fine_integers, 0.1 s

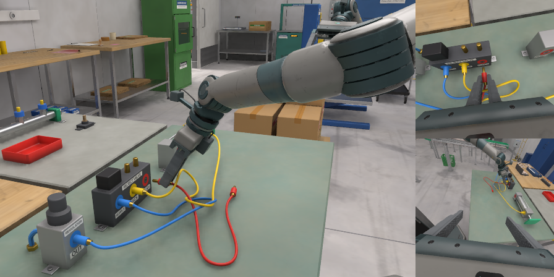R 442 -70 1148, 1 80 -60, 100 1 3, 128. L 644 571 910, 49 10 -86, 19 -98 -1, 14. Camera 132 1232 1310, 48 -81 -33, -86 -51 0
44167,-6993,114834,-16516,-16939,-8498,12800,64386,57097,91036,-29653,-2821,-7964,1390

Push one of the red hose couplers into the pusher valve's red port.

44159,-6989,114839,-16533,-16925,-8497,12800,64494,57066,91036,-29651,-2826,-7958,35
